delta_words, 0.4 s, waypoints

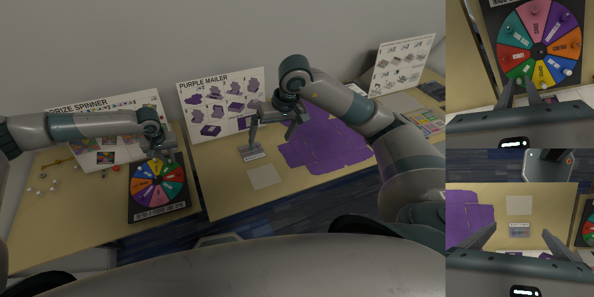R 172 498 371, 0 100 0, -99 0 -17, 128. L -242 662 376, 0 100 0, -97 0 -23, 29. Base. Camera 1517, 0 83 55, 100 0 0

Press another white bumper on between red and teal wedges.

R right 0 L left 66 up 34 near 16 cw 1 B500500500
